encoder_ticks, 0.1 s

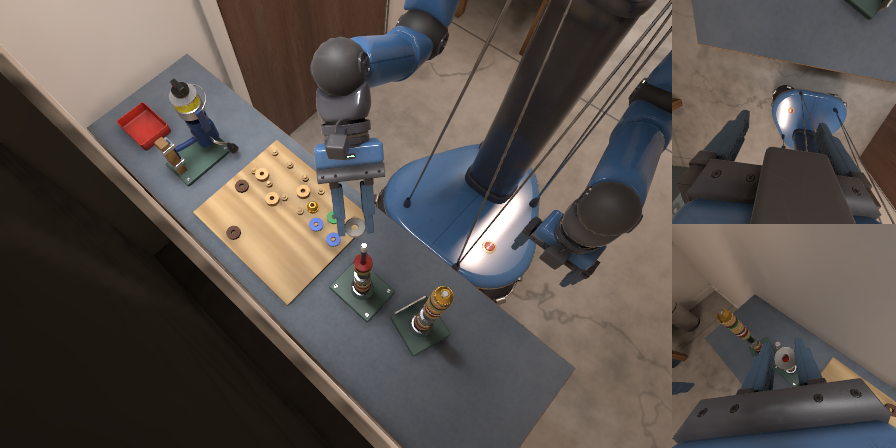R joints -11 14 114 28 -87 150, 578 -11 303, 48 57 -67, 76 -65 0, 31. L joints 5 -14 125 0 -111 -5, 338 240 125, 0 0 -100, 0 -100 0, 94. Torso joints 726. Base. Camera 759 162 892, -25 -30 -92, -70 72 -5
1920,2209,3341,2363,1057,3760,31,2109,1891,3469,2047,784,1987,94,726,0,0,2048

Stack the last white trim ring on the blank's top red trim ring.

1886,2227,3311,2342,1080,3779,27,2108,1890,3470,2048,784,1988,94,726,0,0,2048
